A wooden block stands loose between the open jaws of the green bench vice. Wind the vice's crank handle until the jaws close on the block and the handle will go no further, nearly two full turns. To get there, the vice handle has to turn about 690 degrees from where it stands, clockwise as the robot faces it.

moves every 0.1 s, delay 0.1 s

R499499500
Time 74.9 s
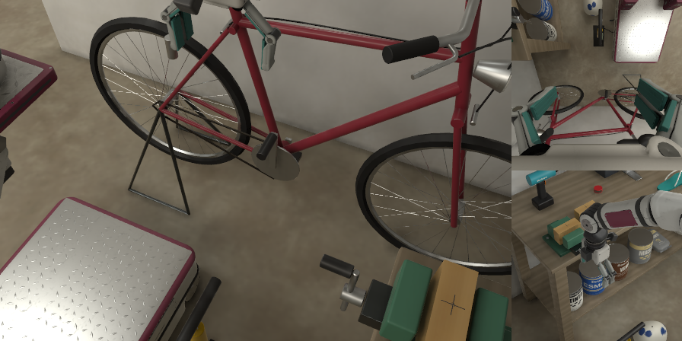C553 R490603384500600500409500542120e414499399

R501502497499499497500
R504506492498498492500
R508513484495496485500
R511522475492494479500
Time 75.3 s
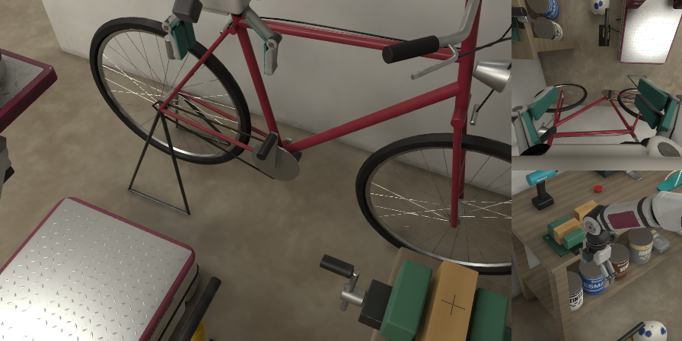C553 R492605381509600498409509540120e413499399

R514527469489493475500
R516529465486492474500
R516529464483492475500
R516529466482492476500
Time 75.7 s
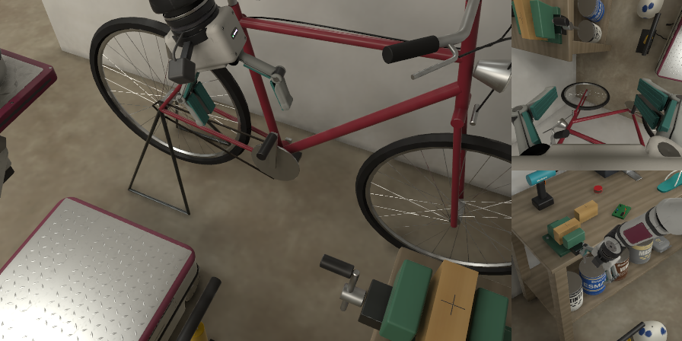C553 R499620365548586482417551522120e416500396

R516530467480492477500
R515529465477493479500e556539503
R515527465475493480500
R514527465474494481500
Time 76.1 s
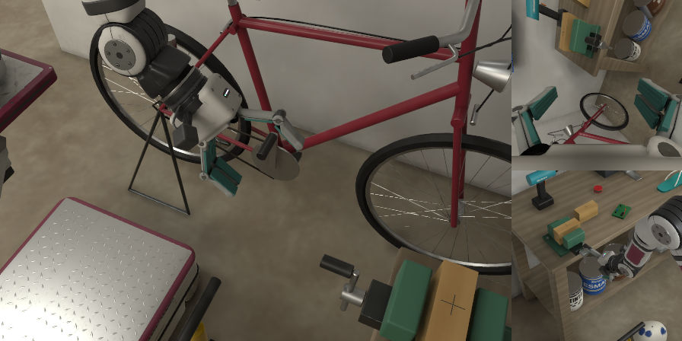C553 R506631352572561467434575496120e431511397

R514525470474494481500
R512523471473495481500
R510519476476497483500e539577491
R507516481480497484500e527568487
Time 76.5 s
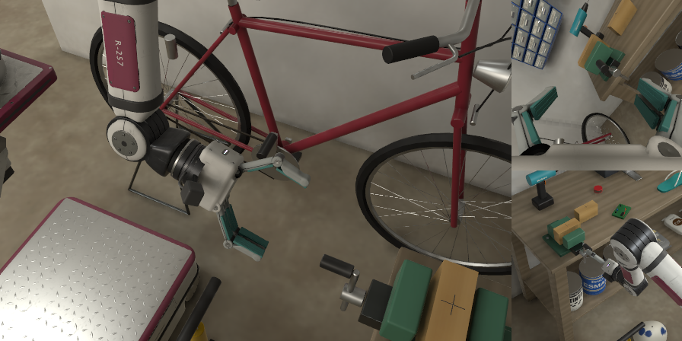C553 R512643339587525458458581460120e456540394

R505511486485498487500
R503508491489499491500
R501503496493500495500
hold
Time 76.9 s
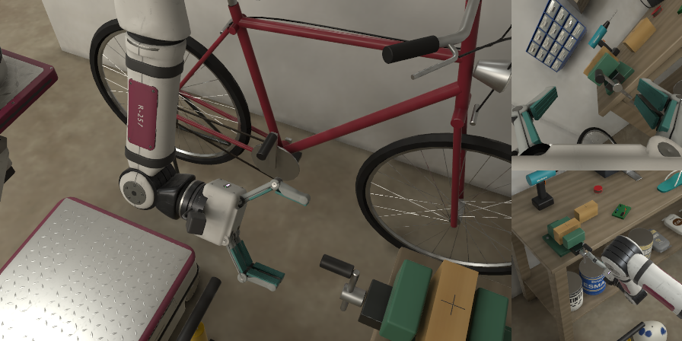C553 R514647333590501457472577443120e464563390

R499499500
hold
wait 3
R499497501
hold
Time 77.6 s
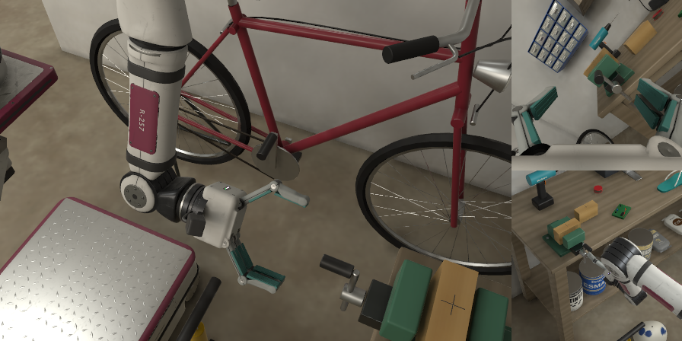C553 R514648333590500457472577442120e464565390

hold
hold
R507500495501499499460
R516501490502499498460
R522502486502500499460
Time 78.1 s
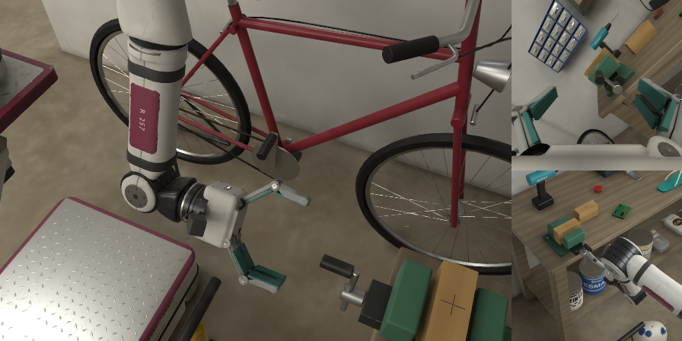C553 R516647333591500458473577443119e464565389

R524501486501500500460e499505491
R523500488500500500460
R518498491500500500465
R510498496
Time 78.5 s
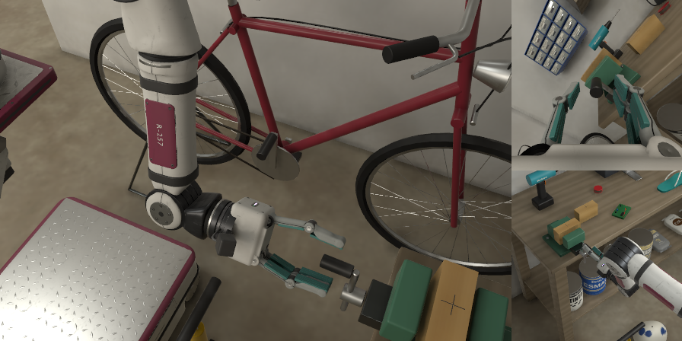C553 R526649326591499458475579444047e464568386

hold
hold
R499498500500500500470
hold
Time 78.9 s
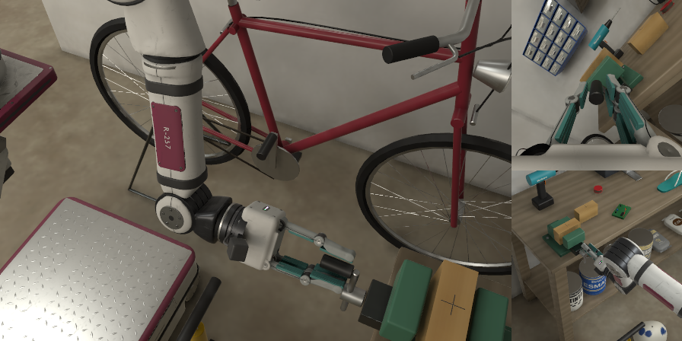C553 R529649325591499458475579444030e464568386

hold
hold
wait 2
R495500491511500495500
R491503482524500489500
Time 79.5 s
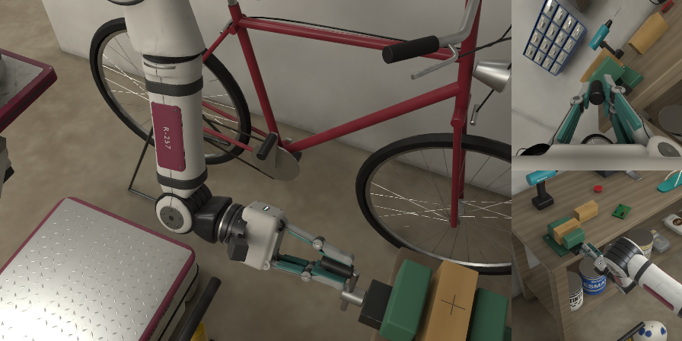C553 R529648325591499458475579444019e464568386

R486511473536500484500e485505452
R485521469544500481500e479511442
R487533475549499479500
R491541483549500479500
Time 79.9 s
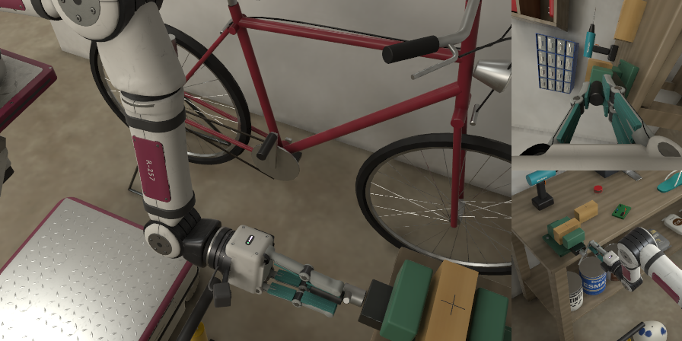C553 R524654314591498458502600499019e456573362

R497545495549500479500
R502545507550499479500e480540467
R508540519550498478500e481537474
R512533527550499478500e484535482
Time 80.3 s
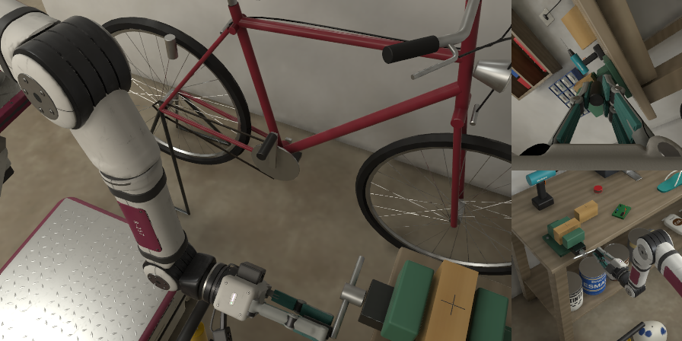C553 R522670311590499457529575559019e449585349

R515523534549499478500e487529488
R517515540549498478500e490524492
R519503543549497478500e490515492
R519492542549497479500e490509491
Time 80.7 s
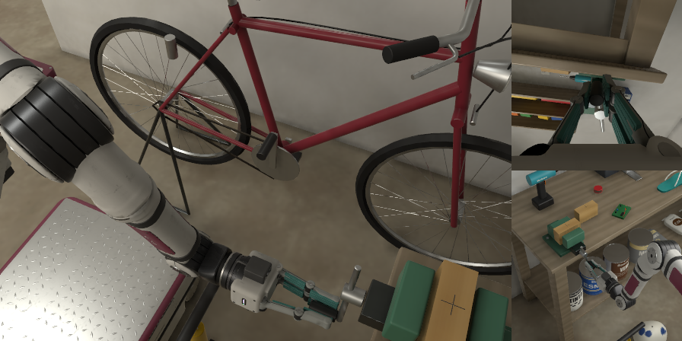C553 R528680323590498456544501590019e443599343

R517480538549497478500e488502488
R514470532549497477500e484499484
R510461524549497476500e478496479
R505457515549497476500e473496476
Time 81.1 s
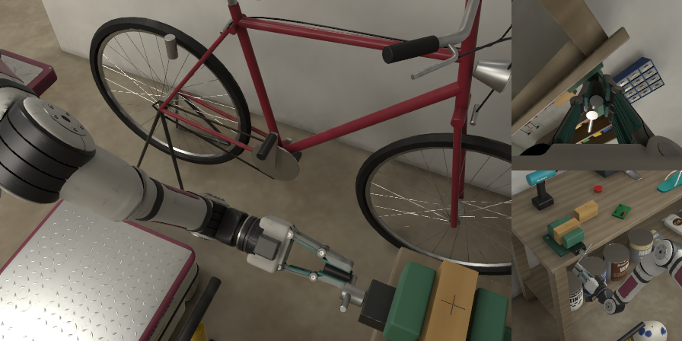C553 R534673337590500456531428562019e437601337

R500455503548498476500e466498474
R495455493547499476500e460503473
R489460481547499475500
R485468474544499477500
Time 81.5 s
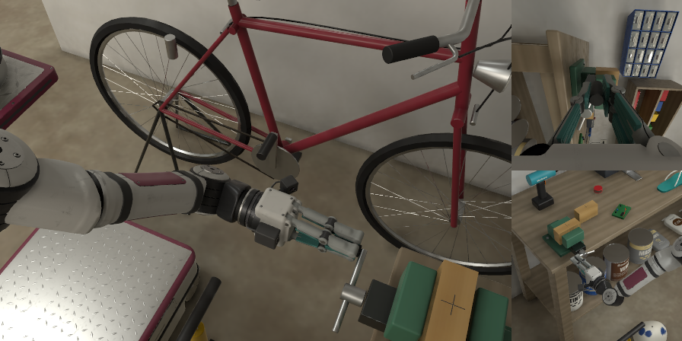C553 R535657338590502457499400492019e422601326

R486481474535500482500
R488490478524501487500
R492496487501502498500
R495499493480502509512e506485500
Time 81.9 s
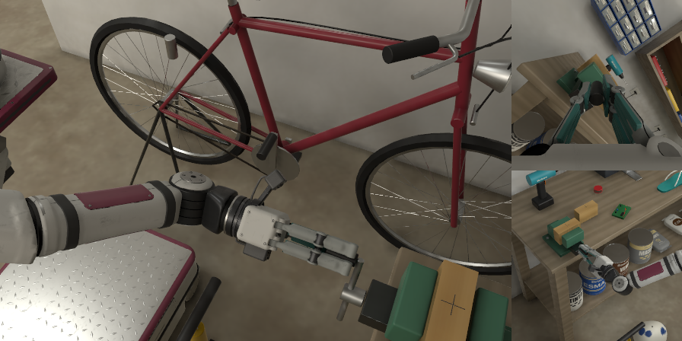C553 R531649329591500459474423442019e405606319

R497500498464502517500
R498499500454501522500
R500498501451501523500
R501499502449501523500e534462516
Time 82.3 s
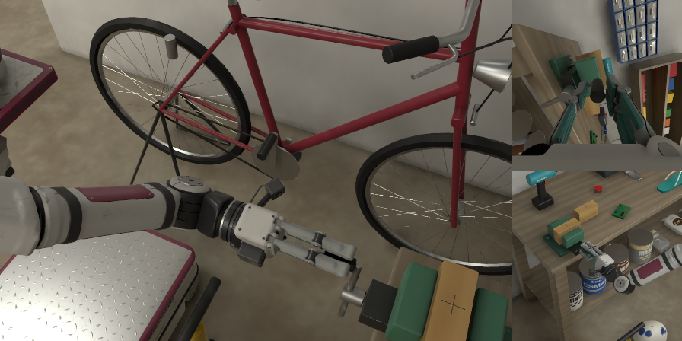C553 R529649327591500458493401485031e412595320

R501499503449501523500
R501498503450501524500e533468523
R501498502450501524500
R500499501450501524500
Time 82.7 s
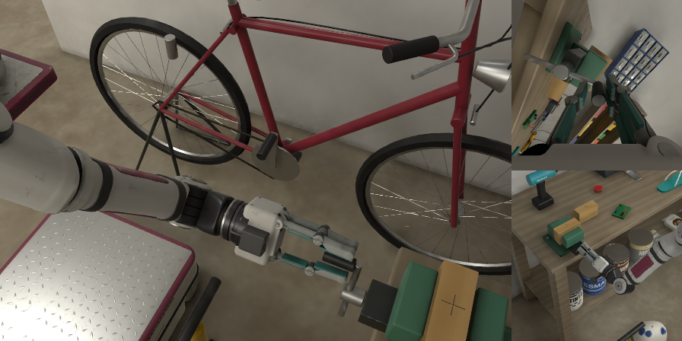C553 R530649328591499458526423558031e427579328

R500498500449501523500e529477529
R499498500449501523500
R499498500450501523500
R500498502451501523500e526486534
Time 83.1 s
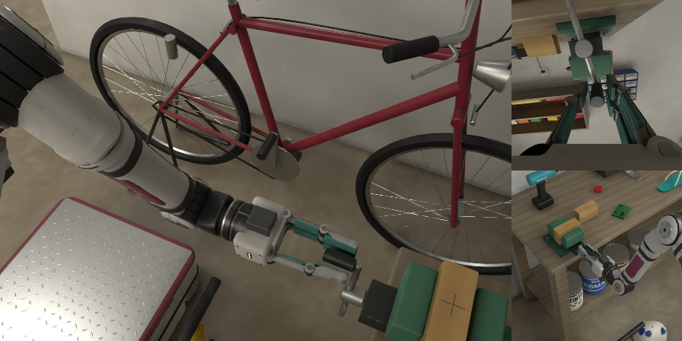C553 R530649327591499458542498591031e440569341

R500498501450501523500
R499499500450501523500e523493536
R500498501450501523500
R499499501450501523500e521498537
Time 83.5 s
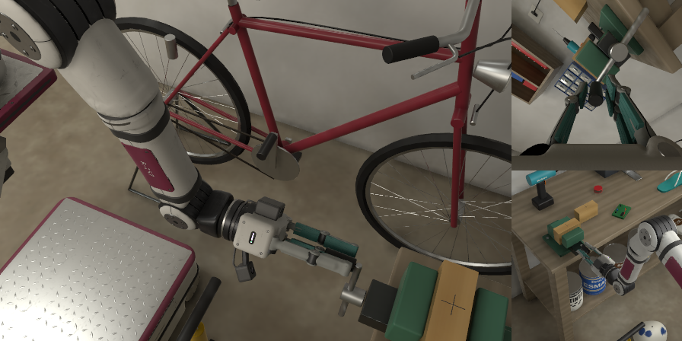C553 R530649328591499459529573562031e451564356

R499498501450501523500
R499498500450502523500e518504538
R500499502450501523500
R499499501453501522469
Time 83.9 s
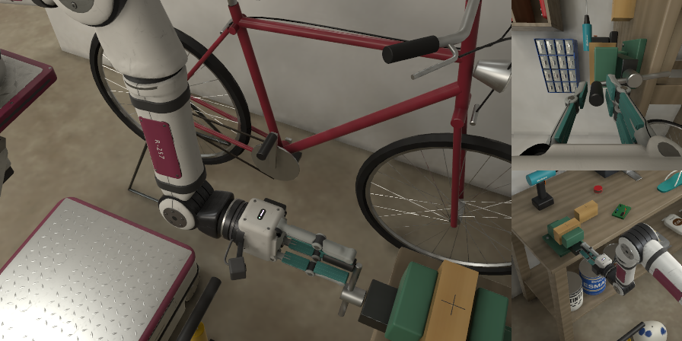C553 R530649328591499458496599490031e459564373

R499498501462501518500e512509531
R499499501474501512500
R499499499486501506500
hold
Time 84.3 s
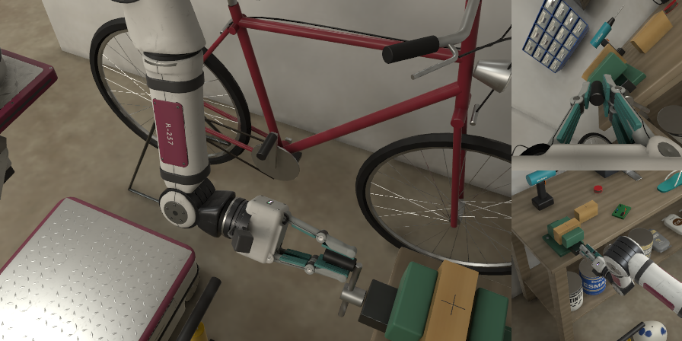C553 R530648328591500458472574438019e464568387

hold
hold
hold
R495499492511500495500
R491500483524500489500e490494468
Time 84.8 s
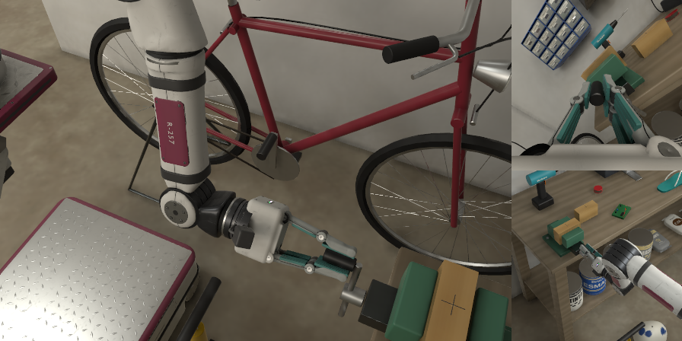C553 R530648328591499458472573437019e465568388

R486505473537500484500e484496452
R483514467546500480500e480506444
R484525469550501479500e477515443
R487534476551500478500e475525445
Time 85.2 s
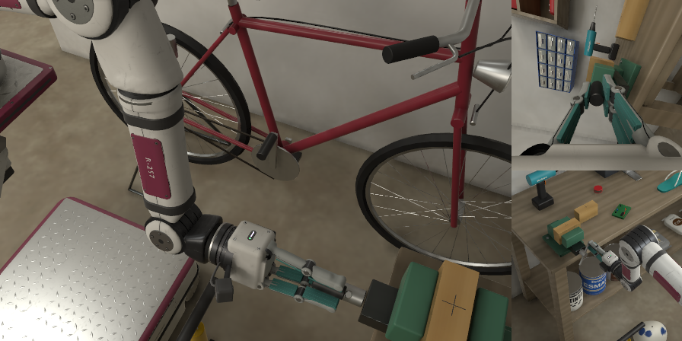C553 R525651316591499458497599490019e459567370

R492539487551499478500e476533453
R496543495552499478500e477538461
R502543507552499478500e479538470
R506539516551499478500e481539477
